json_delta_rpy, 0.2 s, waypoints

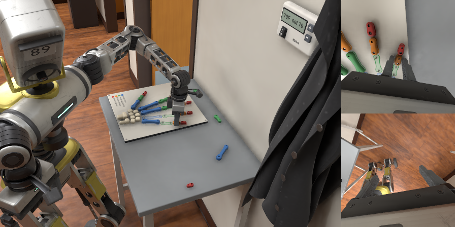R 265 -305 295, 0 0 -100, 0 -100 0, 110. L 318 403 27, -4 -4 -100, 35 -94 2, 23. Base. Camera 668 -577 910, -28 73 -63, 93 37 1

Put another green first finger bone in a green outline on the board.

{"right": {"position": {"x": -0.3, "y": 0.0, "z": 0.1}}, "left": {"position": {"x": 3.0, "y": 1.5, "z": 20.7}, "rotation": {"roll": 0.2, "pitch": 0.0, "yaw": -0.8}}}
